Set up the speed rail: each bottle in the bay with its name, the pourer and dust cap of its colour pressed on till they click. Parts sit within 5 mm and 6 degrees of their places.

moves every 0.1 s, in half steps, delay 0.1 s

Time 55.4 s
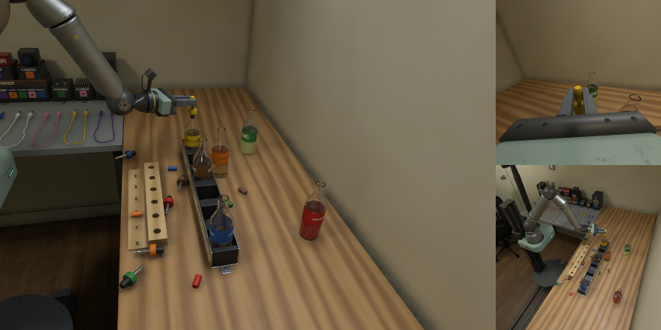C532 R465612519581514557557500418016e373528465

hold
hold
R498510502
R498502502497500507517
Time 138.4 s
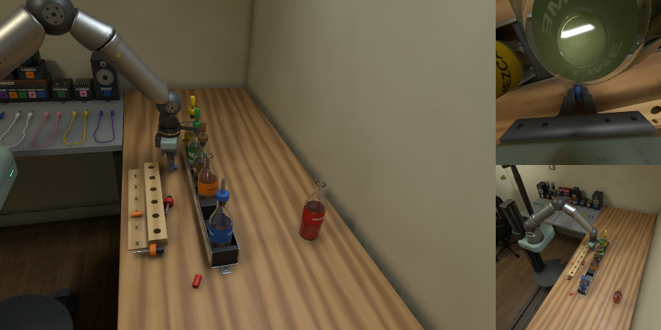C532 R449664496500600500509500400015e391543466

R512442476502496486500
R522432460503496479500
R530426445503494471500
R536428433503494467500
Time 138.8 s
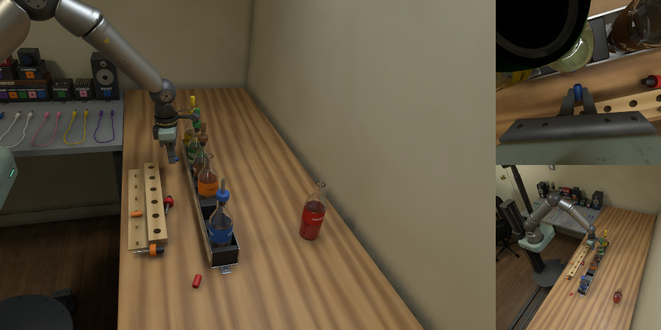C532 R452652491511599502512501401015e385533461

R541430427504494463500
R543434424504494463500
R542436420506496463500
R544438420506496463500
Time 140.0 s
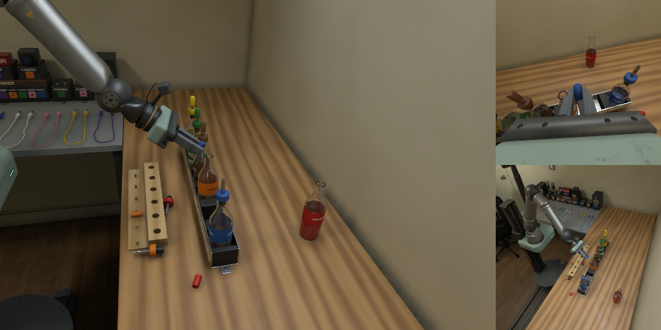C532 R481610439585552506507500400015e368514435

R546456410501514455500
R545464412499514456500
R540482421498512460500
R534500436499510466500
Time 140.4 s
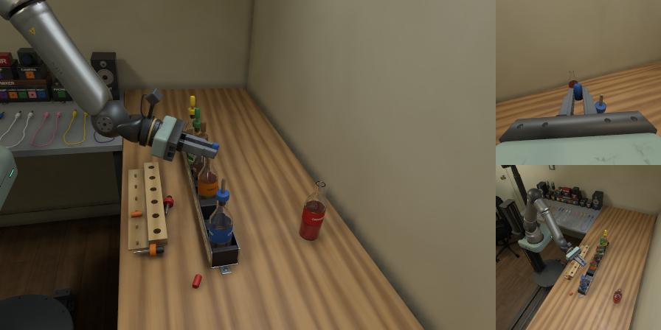C532 R491600419598521496496500400015e376519432

R523516456498508474500
R514524473497504484500
R506522487499502492500
R501514496
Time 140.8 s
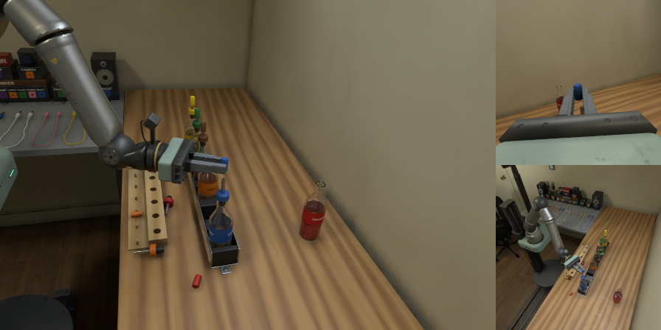C532 R497602408600501491491499400015e389528431

R500506502
hold
R500502500
hold
R500500500
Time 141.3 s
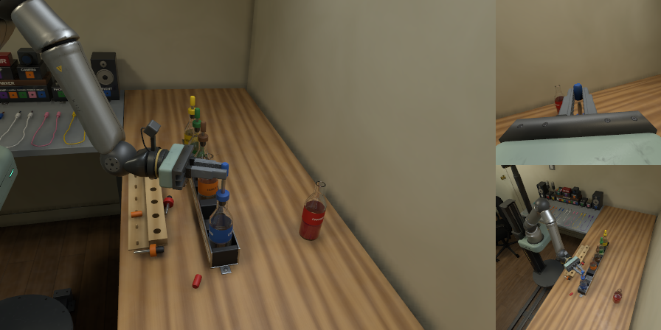C532 R497604408600500490490500400015e391529431

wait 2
R500504500502500500500
R500508500
R500514500
R498520502500498500500
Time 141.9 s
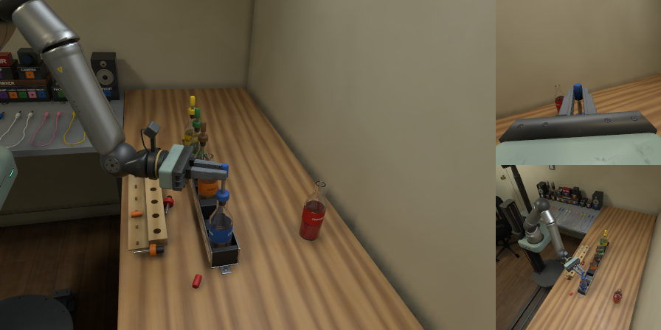C532 R497605408600500490490500400015e392530431

R500526502
R500528500
R500522500
R500514500500500500510
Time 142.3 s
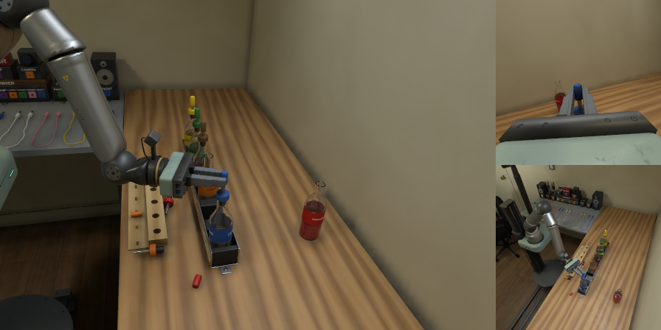C532 R497611408600500491491501400015e395533431

R500508500
hold
hold
hold
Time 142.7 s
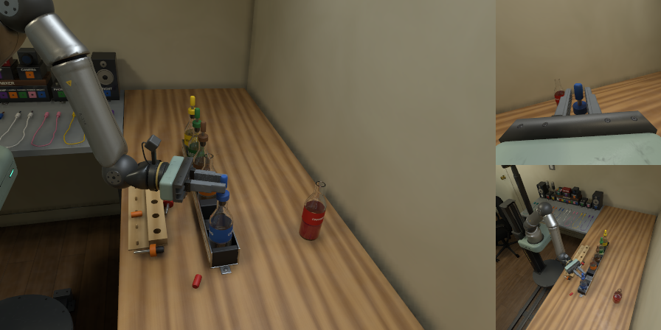C532 R497613408600500491491501400025e396535431

R500492500
R502482500
R502472500
R502466500
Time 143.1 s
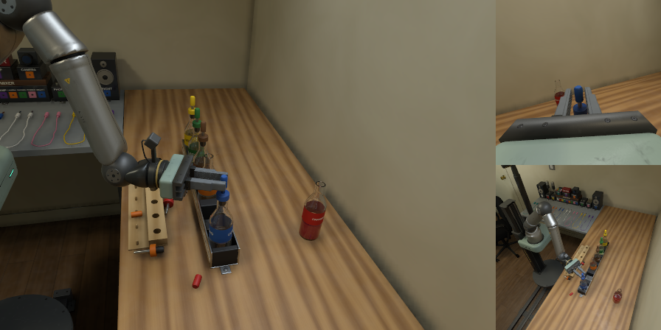C532 R497611408600500491491501400025e395533431

R502470500
R502480500
R502488500
hold
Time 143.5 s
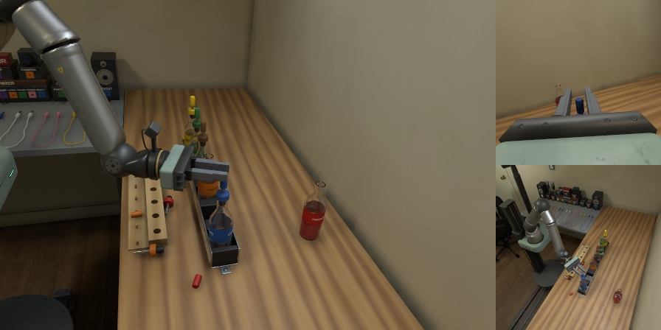C532 R497605408600500491491500400025e391530431

hold
R500500500500500500475
hold
hold
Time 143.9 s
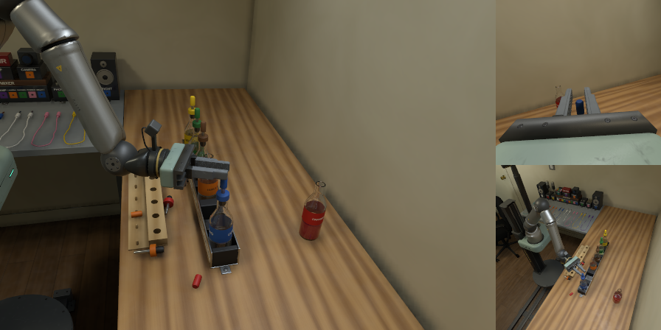C532 R497604408600500491491500400008e391529431

hold
R500502500
R500506500
R500512500
R500518500
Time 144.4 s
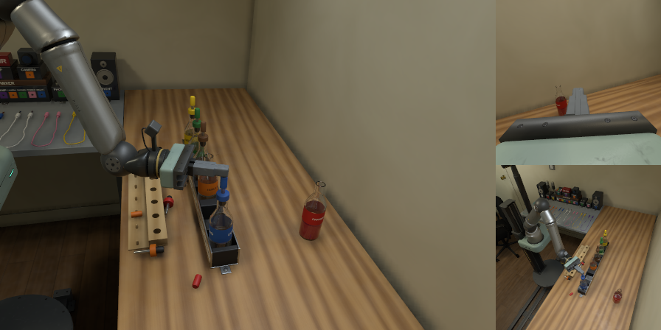C532 R497604408600500491491500400000e391530431

R500524500
R500530500
R500534500
R502534500
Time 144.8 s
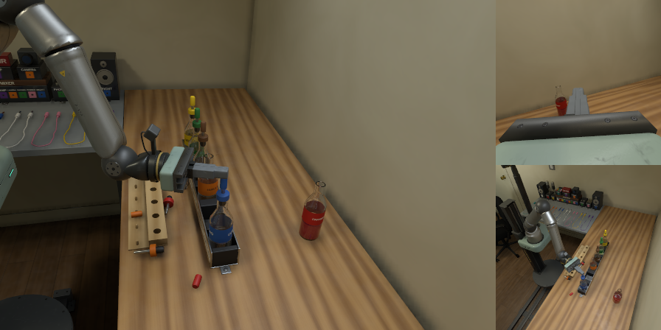C532 R497605408600497491491501400000e393531431

hold
hold
R500524500
R500512500
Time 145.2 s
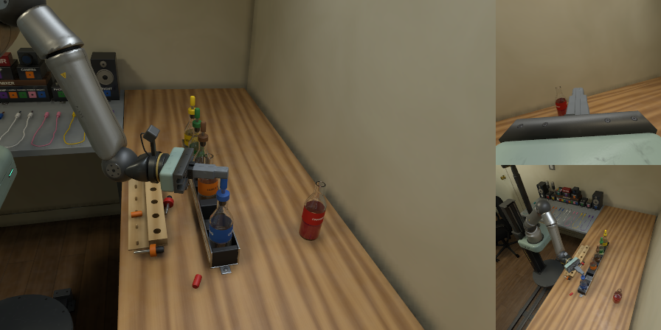C532 R497605408600496491491501400000e394532431

R502500500
R502492500
R500490500
hold
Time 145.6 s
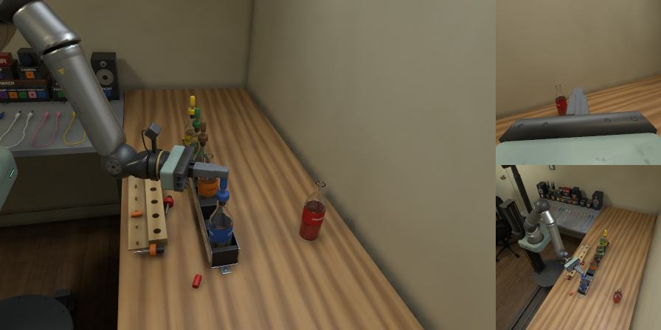C532 R498605408600500491491500400000e392530431

R500498500
hold
hold
hold
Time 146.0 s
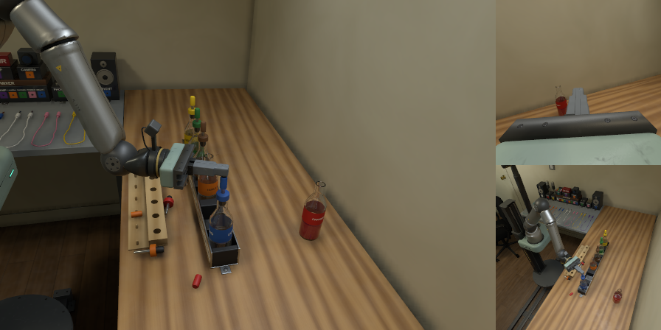C532 R497604408600500491491500400000e391529431

R494498501
R490496504500500502500
R499494508502500510500
R518494513501498518500
R548500519502496526500
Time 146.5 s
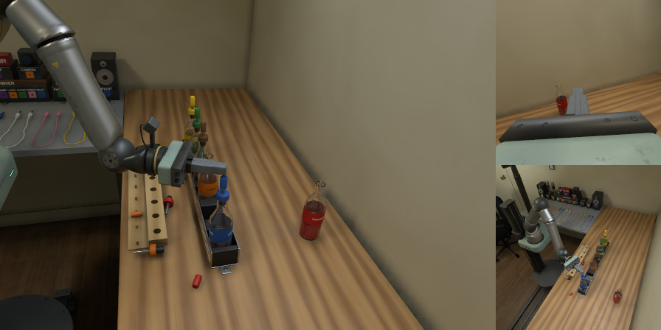C532 R497603409600503491491501400000e389527431

R573506525501496534500
R592514530502494540500
R601520534502494540540
R601530536501494534540
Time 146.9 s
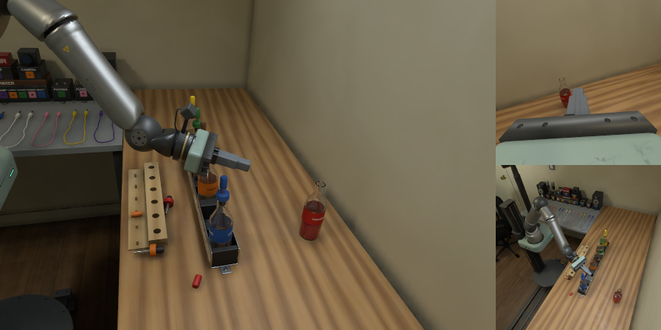C532 R511604414596527495495500400000e389528431

R596536545500494526538
R588544543501494516500
R578550542501494506500
R562550533500494502500
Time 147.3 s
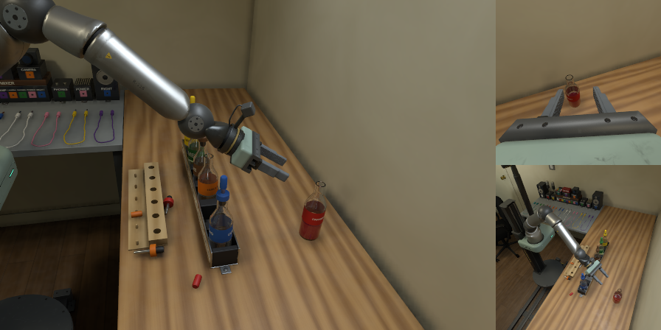C532 R533612424589546499499500400056e402540428

R547542525
R530526511
R517514505
R506506501
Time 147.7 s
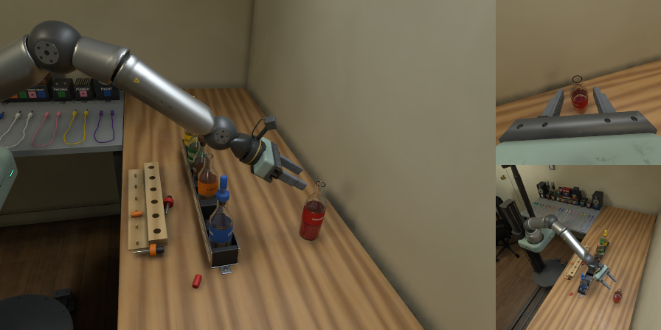C532 R544620429588547501502500400056e410553428

R502504500
hold
hold
hold
R510506500500498500500
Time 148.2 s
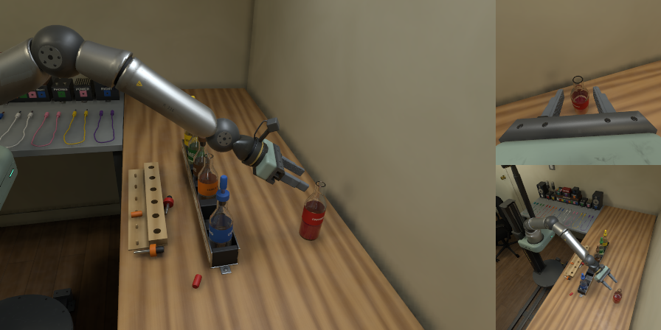C532 R544621429588547502502500400056e411554428

R522512500
R535520501
R541522504500498500500
R541522502
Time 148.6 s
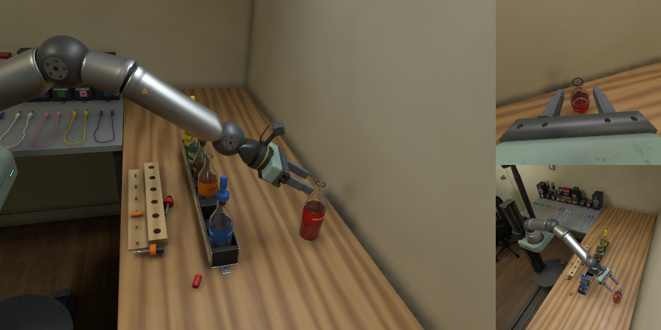C532 R549624429588547502503500400056e414560426

R534518499
R523512502
R512508500
hold
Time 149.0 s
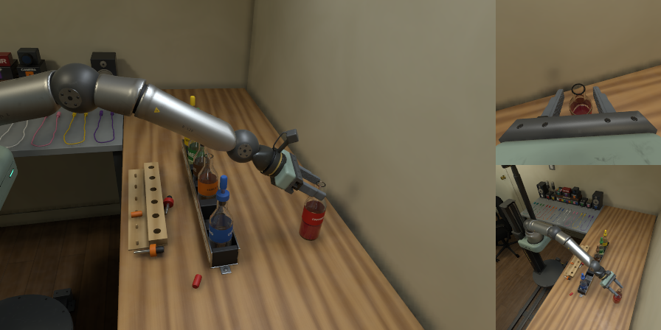C532 R556628430588547503503500400056e419572424

R502500500
R502500500500500500460
R500502500500500500460
R498500500500500500461
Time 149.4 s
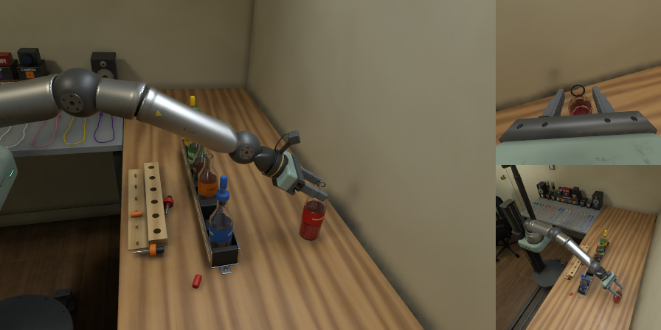C532 R557628430588547503503500400039e419573424

hold
hold
hold
R500496502
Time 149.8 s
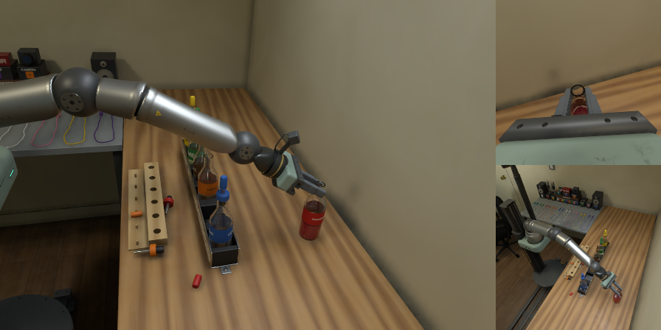C532 R557628430588547503503500400025e419573424

R500488502
R496472501
R488456498
R470442501
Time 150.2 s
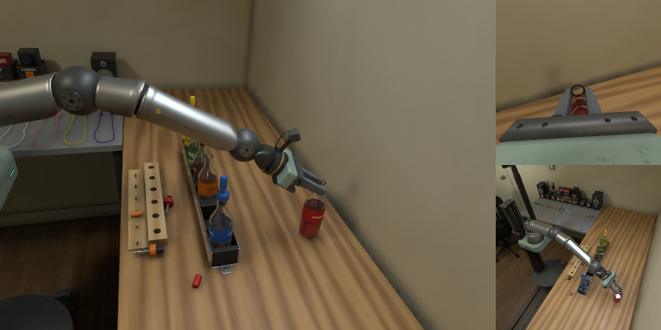C532 R557626430588547503503500400025e419571424

R452436502
R429436501
R411442500
R399450502
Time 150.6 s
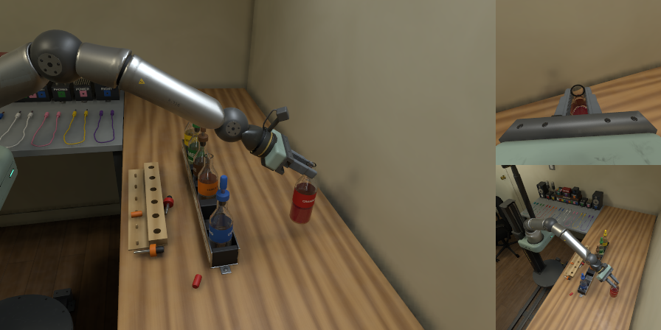C532 R546613430588547503503500400025e410552425

R393460503
R391468501
R389472502
R389484502
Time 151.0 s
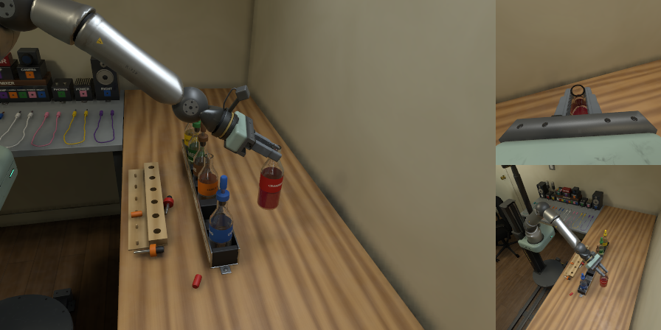C532 R523604430588547503503500400025e393531429

R391498501
R405516501
R423530502
R450540502500498500500
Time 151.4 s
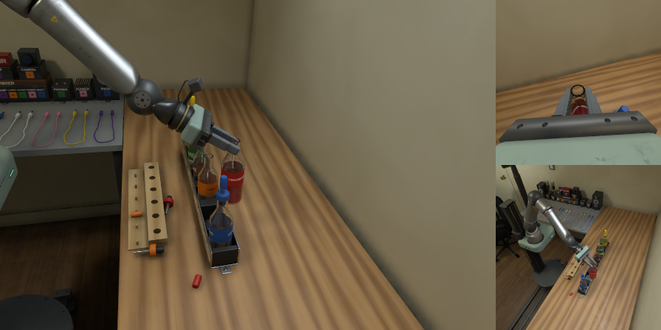C532 R500603430588547503503500400025e377519432

R470540501
R486532500
R496518501
R500506500
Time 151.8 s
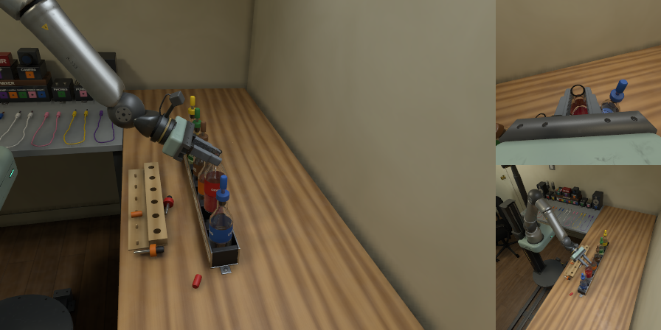C532 R492611430588547504504500400025e377519432

R500502500
hold
hold
hold
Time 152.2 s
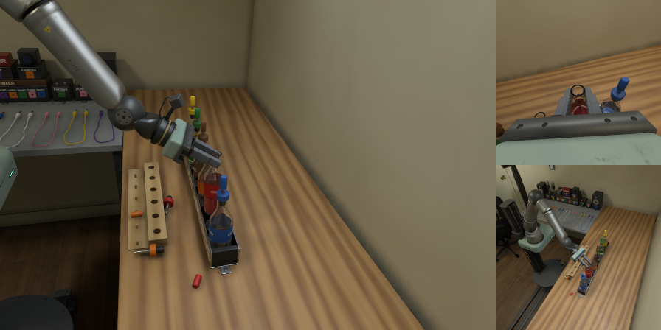C532 R492612430588547504504500400025e377519433

R500504500
R500510498
R500520498500500498500
R498530498
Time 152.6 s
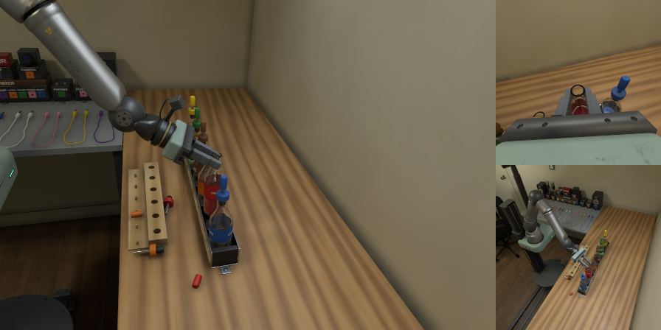C532 R492613430588547504504500400025e378520433

R498540500
R498544500
R500540500e527522516
R500532500e521518515
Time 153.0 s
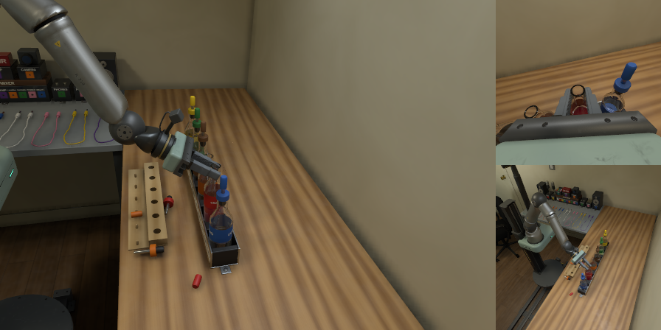C532 R492622430589546504504500400025e384524434

R500522500e513512506
R500512498e508506501
Re502502500
hold
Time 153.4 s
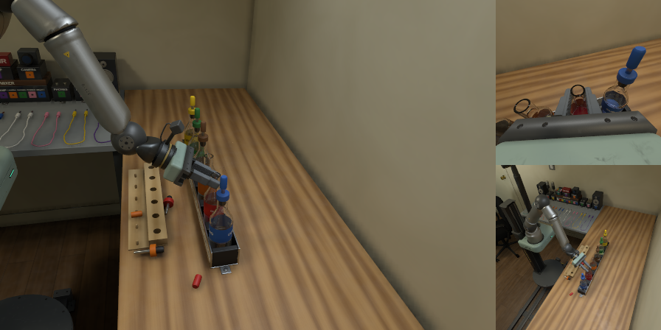C532 R492627430588546504504500400025e387527436

hold
hold
R498502500500500500521
hold
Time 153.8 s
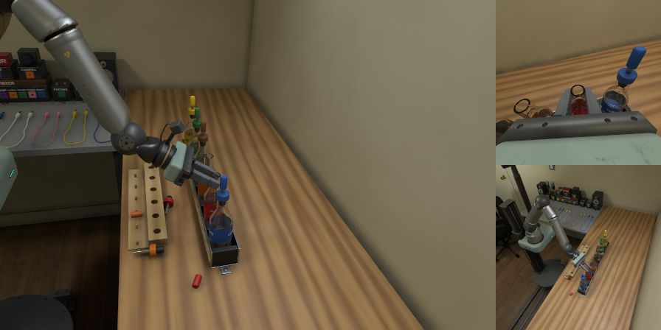C532 R492627430588546504504500400025e387527436

hold
hold
hold
hold
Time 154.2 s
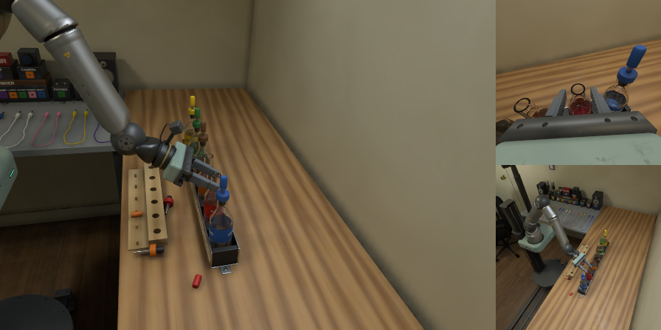C532 R492627430588546504504500400046e387527436

R494496501
R486490500500502502500
R475484498499504508500
R467482495501506516500
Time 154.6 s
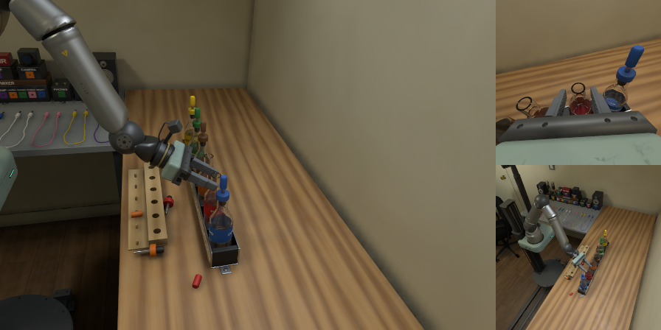C532 R490626430588547503504500400046e385526436

R464480492500508528500
R465482485500514538500
R472486476503522546500
R477494471505530546500
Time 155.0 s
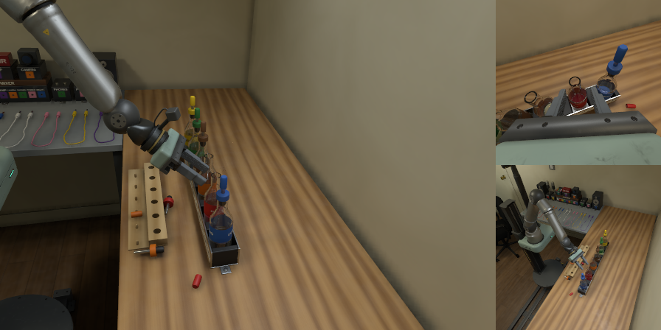C532 R483622428577564497496500400046e376519435

R482500466506540539500
R483506470507548533500
R483508468508556525500
R482512466509560519500
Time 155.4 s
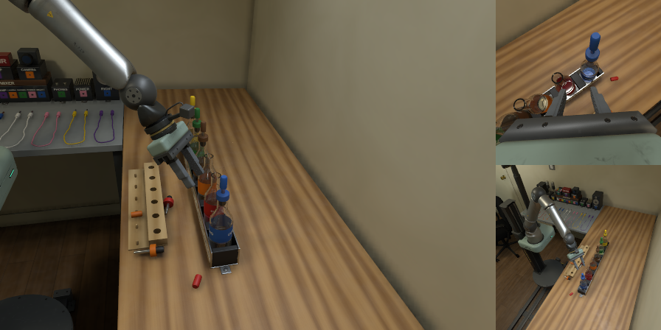C532 R478622421551584483468500405046e375520442

R479514471508560515500
R477516473510560515500
R474516476512560512500
R474516476514560512500
